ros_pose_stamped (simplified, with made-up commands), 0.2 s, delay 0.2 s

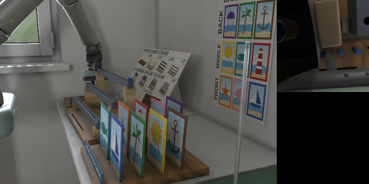R 478 237 55, 1 -14 -99, -100 0 -1, 12. Base. Camera 226 -974 348, 35 91 -22, 93 -35 0
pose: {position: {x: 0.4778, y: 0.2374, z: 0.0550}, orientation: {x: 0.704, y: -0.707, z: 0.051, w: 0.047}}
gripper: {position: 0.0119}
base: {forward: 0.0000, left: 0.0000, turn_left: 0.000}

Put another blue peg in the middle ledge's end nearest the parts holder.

pose: {position: {x: 0.4737, y: 0.2385, z: 0.0882}, orientation: {x: 0.705, y: -0.706, z: 0.049, w: 0.048}}
gripper: {position: 0.0000}
base: {forward: 0.0001, left: 0.0000, turn_left: 0.000}
